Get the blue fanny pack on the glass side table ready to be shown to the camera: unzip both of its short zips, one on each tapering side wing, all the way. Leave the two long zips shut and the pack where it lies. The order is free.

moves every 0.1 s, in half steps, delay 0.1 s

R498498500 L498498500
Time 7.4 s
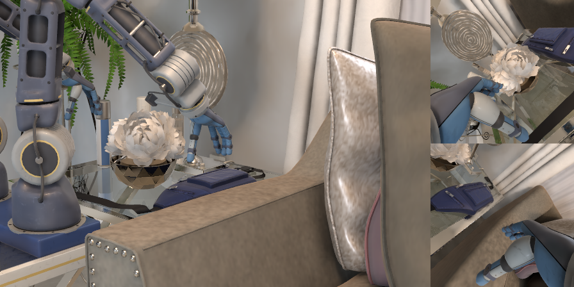C513 R499593632500600500565500576080t513490603i518589604m503590605r489590602e419497610 L419585704500600500435500424081t513510603i518411604m503411605r489410602e350501634

Rm500499500
Ri498500500m500484499r500491501
Ri496500500m500463488r500464495
Ri496500500m501452468r502446473
Ri497500500m502462463r502455456
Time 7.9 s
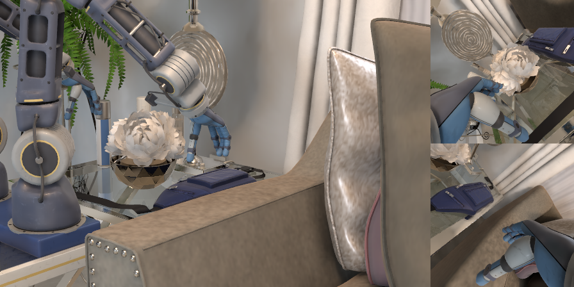C513 R498593632500600500565500576074t513490603i515589604m503564600r489568602e419497610 L419585704500600500435500424081t513510603i518411604m503411605r489410602e349501634

Rm502482471r502478459
Rm501495487r501496477
Rm500498494
Rt500501500i500499500m500500496r500500497 Lt500499500i500501500m500501500r500501500
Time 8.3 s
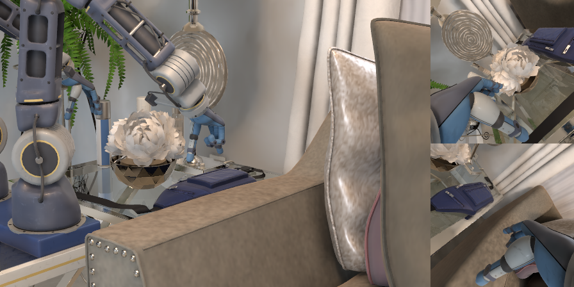C513 R498593632500600500565500576060t513490603i513589604m505537566r491534558e419497610 L419585704500600500435500424081t513510603i518411604m503411605r489410602e349501634

R505502511502500502500t500511501i499489501 L514494497t500489501i500512501m500512500r500512500
R513504529501500506500t500512501i500487501 L537486494502496498500i500514501
R521508548501502512500t500515501i500485501 L561476492504492498500t500486501i500513501m500512500r500512500
R528510565502502516500t500513500i500487500 L579470490504492498500t500488500i500511500m500512500r500512500
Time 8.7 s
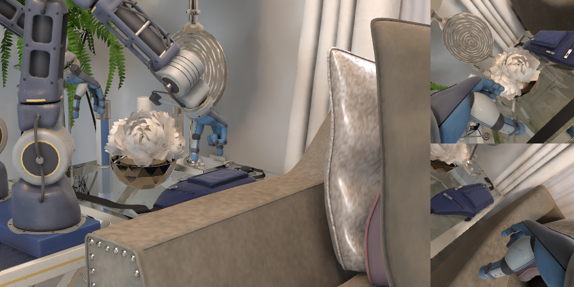C513 R500594636497600500565502576045t513499604i513578605m505537563r491534556e422498610 L424583703500600501436501423066t513501604i518423605m503421605r489420602e352500634

R533514574504502517500t500513500i500487500 L592466489504492498500t500488500i500511500m500512500r500512500
R533514576504502517500t500513500i500488500 L594464489504490496500t500488500i500510500m500512500r500512500
R533514576504502519500t500511500i500488500 L593468491504490496500t500489500i500511500m500512500r500512500
R533512576504502519500t500509500i500495500 L591476495504492496500t500490500i500513500m500512500r500512500
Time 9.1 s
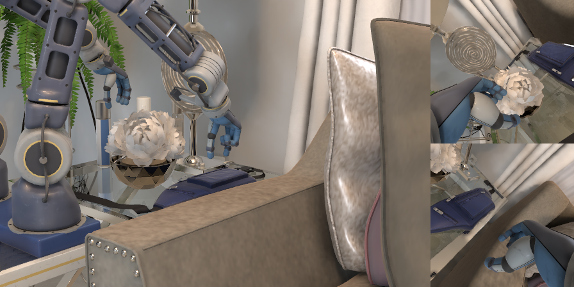C513 R507597652484599503566509575023t513514605i513563605m505537563r491534556e435500614 L443576702502600504442504419040t513487605i518435606m503434605r489434602e363499635

R529512569502502516500t500508500i500495500 L582490500504492498500t500490500i500512500m500512500r500512500
R526510563503502514500t500503500i500497500 L570502507502494498500t500490500i500507500m500506500r500505500e530492603
R525510557503502512500t500499500i500499500 L561508512502494498500t500496500i500504500m500505500r500505500e515498654
R524510559503500512500t501512496i502486496m500500499r500500499 L563516518504494496500t500496500
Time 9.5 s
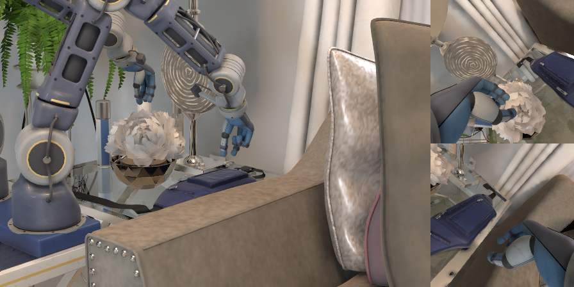C513 R513600666472596505565516574012t513522605i513557605m505537563r491534556e447504620 L460575703502600506446506416016t513476605i518447606m503446606r489446602e372498649

R524510561505500515500t500502500i500499500m500500499r501500500 L566526527505494494500t501491497i500506498m500504499
R528512563504502517500t501516495i502485495m500500499r500500499 L569538533504494496500t500498500i500500499m500501500
R531512569504502517500t503526488i504477488m500500497r500500497 L571546537504494498500i500499500
R533514574504502517500t500496501i499505501m500500501r500500501 L572552541504492498500m500499500
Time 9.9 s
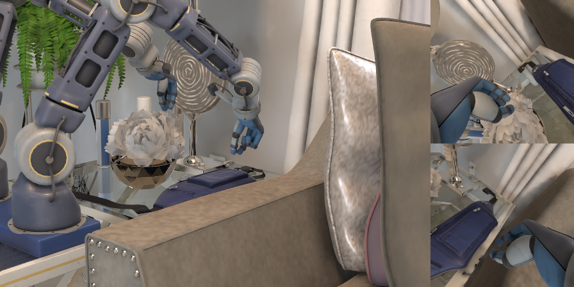C513 R518603680461592507564521574000t513531602i514547603m505537562r492534555e458510627 L474581709503600509451510414008t513471604i518451605m503449605r489448602e381503681

R531514575504502517500m500500501r500500501 L572552541504492496500
R531514575502502518500t499488503 L574550541504494496500
R533512574502502518500 L574548541504494498500
R531516573504502517500 L572550541504492498500
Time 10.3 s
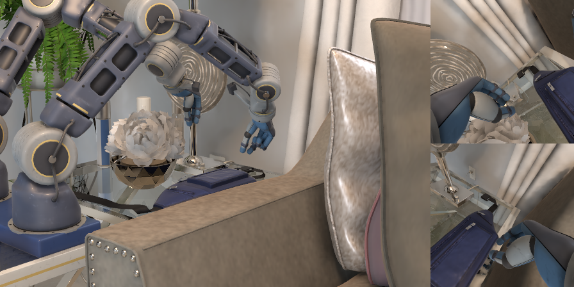C513 R524605694451587509562527574006t513526604i513553605m505537562r492534555e469520637 L488591717504599512455512412012t513473605i518448606m503448605r489448602e398515695

R529518573505502515500 L572550541504492496500
R523522575503502512500 L570550541504492496500e570572527
R521526572503502510500 L568552541504494498500
R517532572 L560558540504494498500
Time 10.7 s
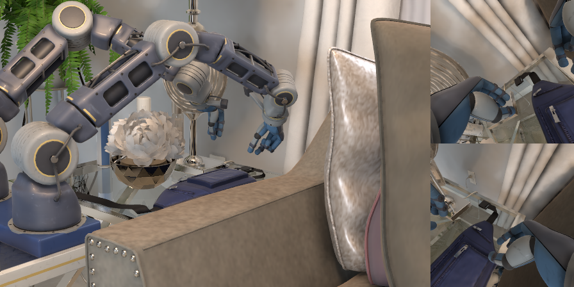C513 R530609710441580512559533573010t512523604i513555605m505537562r492534555e478534646 L504602726505599515460515410012t513473605i518448606m503448605r489448602e414529702

R513536570502502504500 L550562539
R508534561 L535560534502498498500
R506526545 L518550526
R503514528 L505532513
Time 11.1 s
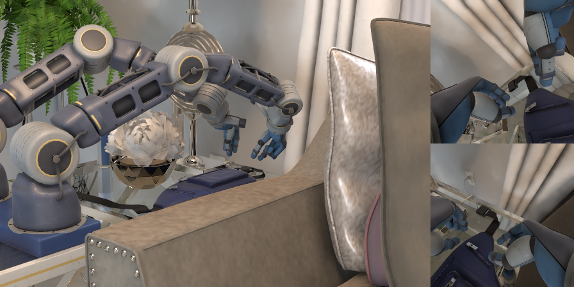C513 R533618726438578513559535573010t512523604i513555605m505537562r492534555e483549655 L515617735504598517463517409012t513473605i518448606m503448605r489448602e425543704

L499514506
R498500502
hold
hold
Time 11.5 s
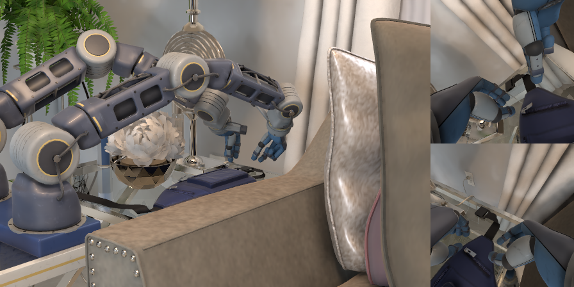C513 R533619729438578513559534573010t512523604i513555605m505537562r492534555e484553657 L516620737505598517463517409012t513473605i518448606m503448605r489448602e427546705

hold
hold
R498494498 L498494500
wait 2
L498498498
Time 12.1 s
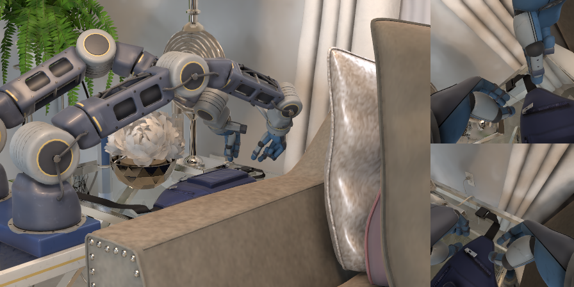C513 R533619729439578513559534573010t512523604i513555605m505537562r492534555e484552657 L516620737505598517463517409012t513473605i518448606m503448605r489448602e426546705

hold
Rt500504500i500497500 L498500498
R496500498 L494512497
R492502497 L488528497500498500500e501514510
R490504499t500503500i500497500 L490544497
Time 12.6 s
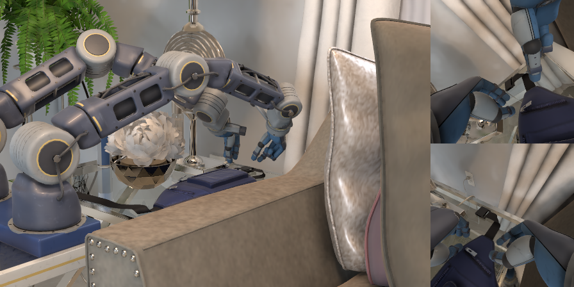C513 R533619728438578513559534573006t512526604i513553605m505537562r492534555e484552657 L515622736505598517463518409012t513473605i518448606m503448605r489448602e426546705

R488506499t500503500i500497500 L496552498
R486508499i500497500 L500546498
R486508499t500503500i500496500 L498538500
R486508499i500499500 L498530502500500498500
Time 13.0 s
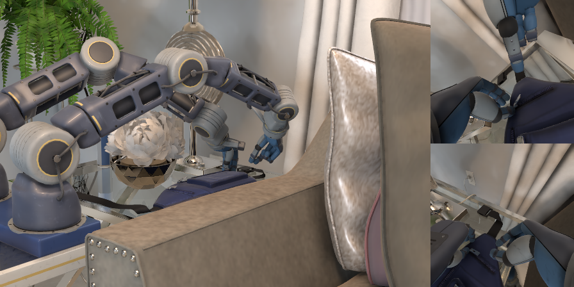C513 R531621728439578513559534573001t513529604i513549605m505537562r492534555e483550657 L514632736504598517464517408012t513473605i518448606m503448605r489448602e428551706

R488506497500498498500t501513496i502487495m500500499r500500499 L500524500
R490504497t500502500i500499500m500500501r500499500 L498518498
R492504499t502517493i503482492m500500499r500500499 L498514498
Rt503524487i505476486m500500497r500500497 Lt500501500
